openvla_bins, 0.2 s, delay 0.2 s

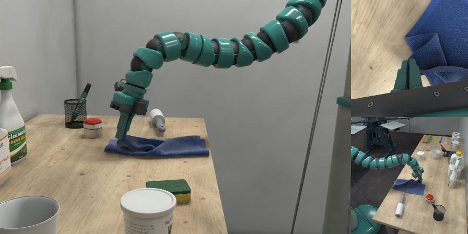R -161 54 1127, -30 95 10, 56 9 82, 3. Camera 395, 2 -97 -24

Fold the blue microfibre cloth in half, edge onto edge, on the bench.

141 136 107 129 113 124 11
